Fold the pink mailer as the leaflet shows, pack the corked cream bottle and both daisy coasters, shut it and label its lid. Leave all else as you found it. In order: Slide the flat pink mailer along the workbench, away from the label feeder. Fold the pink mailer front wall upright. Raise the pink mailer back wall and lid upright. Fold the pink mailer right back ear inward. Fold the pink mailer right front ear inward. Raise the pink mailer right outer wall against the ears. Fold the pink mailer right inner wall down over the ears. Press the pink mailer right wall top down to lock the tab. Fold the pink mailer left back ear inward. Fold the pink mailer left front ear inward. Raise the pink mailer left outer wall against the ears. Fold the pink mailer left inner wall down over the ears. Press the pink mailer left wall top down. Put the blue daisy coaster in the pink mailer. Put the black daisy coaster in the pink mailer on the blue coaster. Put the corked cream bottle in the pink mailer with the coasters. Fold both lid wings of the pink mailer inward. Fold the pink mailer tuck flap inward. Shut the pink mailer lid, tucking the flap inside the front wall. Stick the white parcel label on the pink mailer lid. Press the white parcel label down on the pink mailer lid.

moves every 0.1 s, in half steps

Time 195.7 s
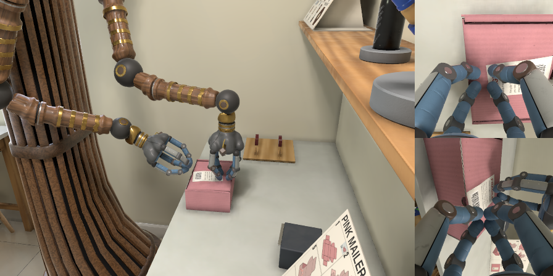C524 R479651529586550488525439425011t500484676i514500676m500515676r485501675e331572506 L514658523497600500420497441023t500523680i520499678m500480678r479500679e425571567

Rt500495503i507500502m500506502r495499503 Lt500502501i510500504m502490505r498499501
Ri505500502m500504502 Lm502489505
Rt500498501r497500501 Lt500501501i511500505
Rm500502501r498500501 Lm502488505
Li511501505
R502500500 Lt500501500m502487505
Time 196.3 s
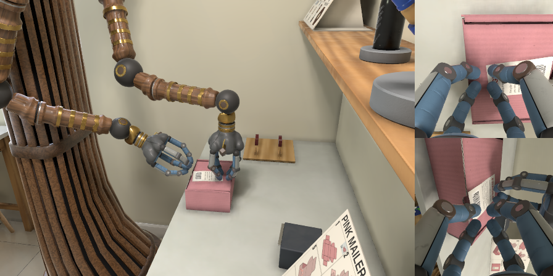C524 R479652529586550487525439425021t500480679i520500678m500520678r480500679e330571506 L514658523497600500419497441023t500523680i520499678m500480678r479500679e425571567

R504500500 Li512501505
Lt500500499i512502505r498500500
Lm502487505
Li513502505m501486505
Lt500499500
R498496490500500504500t500494500i506500500m500506500r494500500 L494504506m502486506
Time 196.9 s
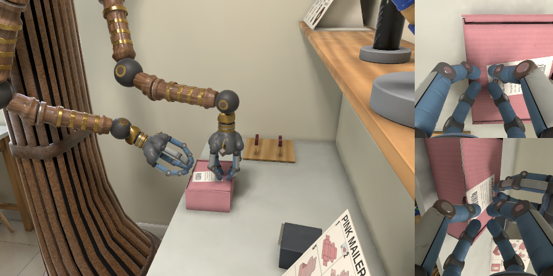C524 R479652529586550487525439425022t500480679i520500678m500521679r479500679e331571506 L514658523497600500419498441024t500523679i520499678m500479678r478500679e424571568

R493486472501500512500t500488500i512500500m500511500r488500500 L486482507502500504500i514502506m502486506e490502496
R488478457503502518500t500486500i514500500m500513500r487500500 L478472505t500503500i516502504m500484505r497500500
R486472451503500522500 L466478504500500500500t500503500i503501500m499497500r498500500
R485470447503500524500 L458488508500500496500t500502500i493499497m498507497r499500500
R489470434503500528500t500499500 L456498510498500496500t500503500i493499496m498508496r497500500
